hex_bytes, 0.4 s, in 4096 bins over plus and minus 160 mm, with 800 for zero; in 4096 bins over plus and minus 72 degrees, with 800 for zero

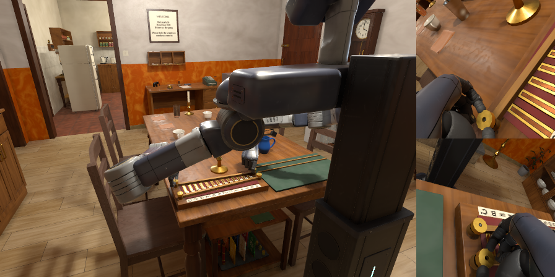R 209 566 1008, 0 100 0, -22 0 -97, 11, tips 17 28 106, 18 64 107, 7 44 71, -10 40 62, -21 39 56. L -156 566 906, 0 100 0, -11 0 -99, 11, tips 17 -28 106, 18 -64 108, 7 -44 70, -10 -40 62, -21 -39 56. Base. Camera 1375, -1 36 93, 100 1 0

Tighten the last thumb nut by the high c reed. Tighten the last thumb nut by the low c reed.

7FE7EC80C804804B8EFFF8008008008008008008008017DD8028037DD7FE8017DF8117F28078037FDB96FFF8047F47F28008008008007FF7D18027FB7DB7F97FC7DE800800800
